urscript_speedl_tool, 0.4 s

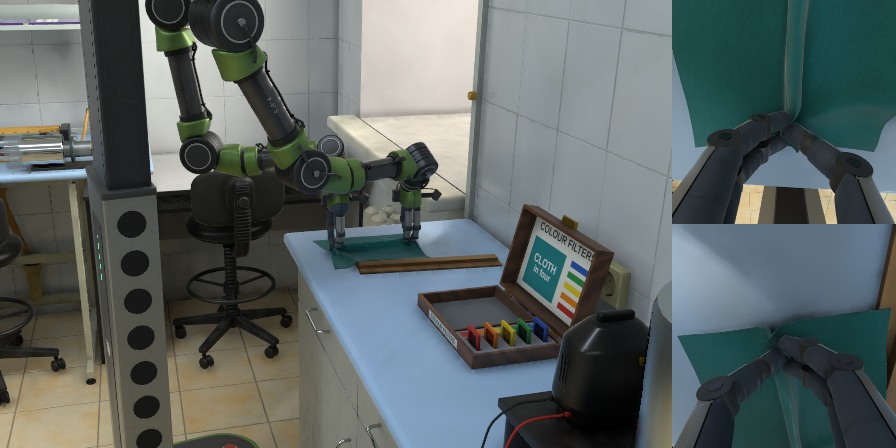R 200 727 1958, 1 100 -2, 22 -2 -98, 0, tips 0 -7 145, 12 4 147, -12 5 147. L 9 727 1915, -1 100 2, 22 2 -97, 0, tips 0 10 147, 12 -3 148, -12 -4 148. Base. Camera 759, 0 33 94, 100 -1 0

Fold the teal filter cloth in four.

speedl(in_tool([-0.002, 0.002, -0.047, 0.00, 0.00, 0.00]), a=5) # right
rq_move(255) # right
set_thumb([0.000, 0.000, 0.000]) # right
set_index([0.000, 0.000, 0.000]) # right
set_middle([0.000, 0.000, 0.000]) # right
speedl(in_tool([0.000, -0.001, -0.049, 0.00, 0.00, 0.00]), a=5) # left
rq_move(255) # left
set_thumb([0.000, -0.046, -0.023]) # left
set_index([0.000, 0.034, -0.018]) # left
set_middle([0.000, 0.035, -0.016]) # left
set_base([0.000, 0.000, 0.000])
